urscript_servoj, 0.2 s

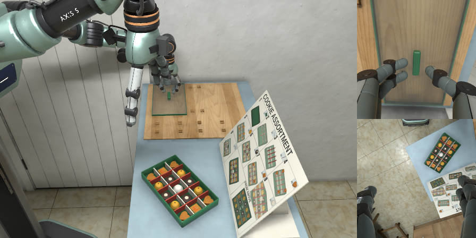R joints 108 -21 9 7 -116 -67, 623 -10 1379, 0 0 -100, 0 100 0, 126, tips 0 -75 146, 12 74 147, -12 74 147. L joints 6 59 58 60 -80 -5, 383 677 912, 0 0 -100, -92 -38 0, 27, tips 0 23 145, 12 -22 147, -12 -22 146. Torso joints 830. Base. Camera 864 -478 1741, -27 73 -63, 94 35 0
servoj([1.8885, -0.3609, 0.1649, 0.1233, -2.0307, -1.1718]) # right
rq_move(0) # right
set_thumb([0.000, -0.075, 0.146]) # right
set_index([0.012, 0.074, 0.147]) # right
set_middle([-0.012, 0.074, 0.147]) # right
servoj([0.1099, 1.0298, 1.0206, 1.0470, -1.3943, -0.0796]) # left
rq_move(200) # left
set_thumb([0.000, 0.023, 0.145]) # left
set_index([0.012, -0.022, 0.147]) # left
set_middle([-0.012, -0.022, 0.146]) # left
set_torso([0.830])
set_base([0.000, 0.000, 0.0000])

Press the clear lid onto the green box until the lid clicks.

servoj([1.8833, -0.3611, 0.1746, 0.1217, -2.0358, -1.1710]) # right
servoj([0.1422, 0.9890, 0.9647, 1.0036, -1.3744, -0.1138]) # left
rq_move(199) # left
set_index([0.012, -0.021, 0.147]) # left
set_middle([-0.012, -0.022, 0.147]) # left
set_base([0.000, 0.000, 0.0004])
